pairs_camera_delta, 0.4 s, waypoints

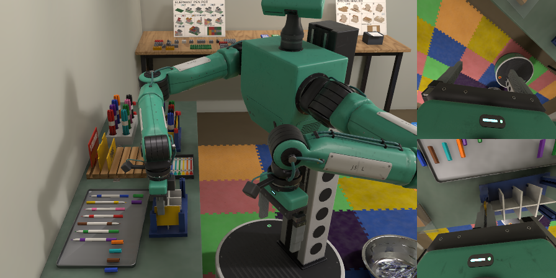R -140 208 1194, 0 88 48, -4 -48 88, 3. L 155 197 893, 0 88 48, -44 -43 79, 110. Base. Camera 850, 0 -88 -48

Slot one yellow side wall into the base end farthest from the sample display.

R: position x=+0 y=+20 z=+11 rotation rx=-0.2 ry=+0.0 rz=+0.5 grip=-3 | L: position x=+0 y=+0 z=+0 rotation rx=-0.1 ry=+0.0 rz=+0.0 | base forward=+0 left=+0 turn_left=+0.0
